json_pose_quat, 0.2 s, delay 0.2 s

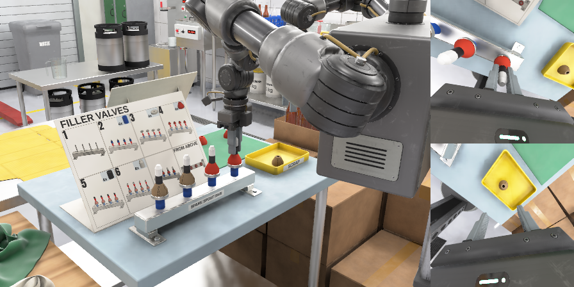R 439 -359 211, 0 0 -100, 71 -71 0, 62. L 475 -89 142, 0 0 -100, 0 -100 0, 17. Base. Camera -142 911 615, 53 -77 -36, -83 -56 0
{"right": {"position": [0.439, -0.359, 0.211], "rotation": [0.002, 0.924, 0.384, -0.002], "gripper": 0.062}, "left": {"position": [0.475, -0.089, 0.142], "rotation": [0.000, 1.000, 0.001, 0.000], "gripper": 0.017}, "base": [0.000, 0.000, 0.000]}

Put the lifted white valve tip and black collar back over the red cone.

{"left": {"rotation": [-0.001, 0.953, 0.303, 0.001], "gripper": 0.032}}
